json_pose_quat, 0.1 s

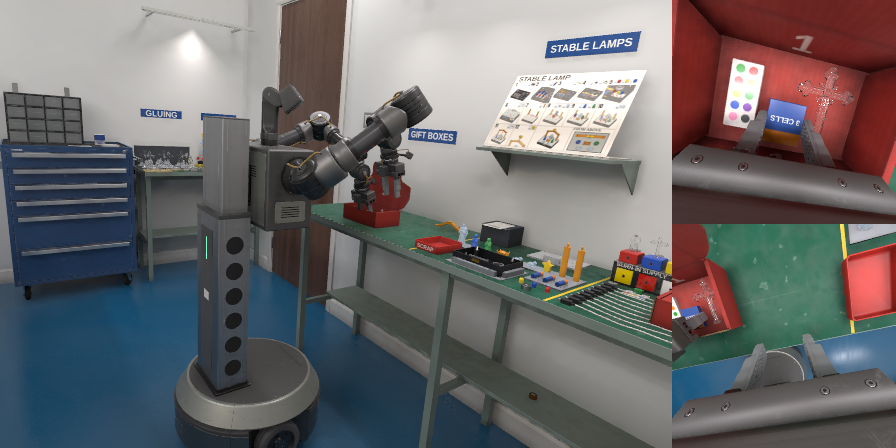R 468 -215 171, 21 0 -98, 0 -100 0, 50. L 544 9 28, 29 1 -96, 2 -100 0, 45. Base. Camera -676 -1403 418, 58 78 -23, 81 -58 7
{"right": {"position": [0.468, -0.215, 0.171], "rotation": [0.001, 0.994, 0.000, 0.105], "gripper": 0.050}, "left": {"position": [0.544, 0.009, 0.028], "rotation": [0.002, -0.989, -0.009, -0.147], "gripper": 0.045}, "base": [0.000, 0.000, 0.000]}

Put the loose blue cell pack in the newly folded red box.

{"left": {"position": [0.543, 0.009, 0.019], "rotation": [0.001, -0.989, -0.009, -0.147], "gripper": 0.060}}
